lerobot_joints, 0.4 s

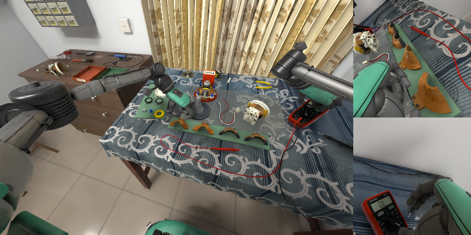R joints 90 27 -80 66 30 -115 139, 658 -309 125, 31 -30 -90, -28 -94 21, 40, tips 15 19 125, 24 74 125, 6 74 125, -10 40 66, -21 39 60. L joints 88 42 -87 71 121 -70 -75, 556 157 29, -8 -2 -100, 8 100 -2, 24, tips 16 -20 107, 17 -74 108, 6 -43 74, -10 -40 66, -21 -39 60. Torso joints 178. Base. Head 18 36. Camera 173 27 470, 63 25 -74, 30 -95 -6
{"right_j1.pos": 89.7, "right_j2.pos": 27.5, "right_j3.pos": -80.5, "right_j4.pos": 66.2, "right_j5.pos": 30.2, "right_j6.pos": -114.9, "right_j7.pos": 139.1, "right_grip.pos": 41, "right_thumb_x.pos": 15.2, "right_thumb_y.pos": 19.4, "right_thumb_z.pos": 124.5, "right_index_x.pos": 23.6, "right_index_y.pos": 74.1, "right_index_z.pos": 125.2, "right_middle_x.pos": 6.0, "right_middle_y.pos": 74.1, "right_middle_z.pos": 125.2, "right_ring_x.pos": -9.5, "right_ring_y.pos": 40.4, "right_ring_z.pos": 66.2, "right_little_x.pos": -20.7, "right_little_y.pos": 39.3, "right_little_z.pos": 59.7, "left_j1.pos": 87.7, "left_j2.pos": 42.2, "left_j3.pos": -87.3, "left_j4.pos": 71.0, "left_j5.pos": 120.9, "left_j6.pos": -70.4, "left_j7.pos": -74.6, "left_grip.pos": 25, "left_thumb_x.pos": 16.0, "left_thumb_y.pos": -19.7, "left_thumb_z.pos": 106.6, "left_index_x.pos": 16.7, "left_index_y.pos": -74.1, "left_index_z.pos": 108.0, "left_middle_x.pos": 6.4, "left_middle_y.pos": -43.2, "left_middle_z.pos": 73.8, "left_ring_x.pos": -9.6, "left_ring_y.pos": -40.3, "left_ring_z.pos": 65.8, "left_little_x.pos": -21.0, "left_little_y.pos": -38.9, "left_little_z.pos": 59.7, "t1.pos": 177.7, "forward.pos": 0.0, "left.pos": 0.0, "turn_left.pos": 0.0, "pan.pos": 18.0, "tilt.pos": 35.9}

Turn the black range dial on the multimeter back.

{"right_j1.pos": 89.3, "right_j2.pos": 27.3, "right_j3.pos": -80.5, "right_j4.pos": 65.5, "right_j5.pos": 29.9, "right_j6.pos": -114.2, "right_j7.pos": 139.2, "right_grip.pos": 30, "right_thumb_x.pos": 15.3, "right_thumb_y.pos": 26.9, "right_thumb_z.pos": 124.5, "right_index_x.pos": 23.6, "right_index_y.pos": 67.1, "right_index_z.pos": 125.2, "right_middle_x.pos": 6.0, "right_middle_y.pos": 67.1, "right_middle_z.pos": 125.2, "right_ring_x.pos": -9.6, "right_ring_y.pos": 40.5, "right_ring_z.pos": 66.3, "right_little_x.pos": -21.2, "right_little_y.pos": 39.4, "right_little_z.pos": 59.3, "left_j1.pos": 87.8, "left_j2.pos": 42.2, "left_j3.pos": -87.3, "left_j4.pos": 71.0, "left_j5.pos": 120.8, "left_j6.pos": -70.3, "left_j7.pos": -74.4, "left_grip.pos": 25, "left_thumb_x.pos": 16.6, "left_thumb_y.pos": -19.8, "left_thumb_z.pos": 107.3, "left_index_x.pos": 16.8, "left_index_y.pos": -74.2, "left_index_z.pos": 107.9, "left_middle_x.pos": 6.4, "left_middle_y.pos": -43.6, "left_middle_z.pos": 73.2, "left_ring_x.pos": -9.6, "left_ring_y.pos": -40.4, "left_ring_z.pos": 65.4, "left_little_x.pos": -20.8, "left_little_y.pos": -38.8, "left_little_z.pos": 59.7, "t1.pos": 177.8, "forward.pos": -0.1, "left.pos": 0.1, "turn_left.pos": 0.0, "pan.pos": 18.0, "tilt.pos": 35.9}
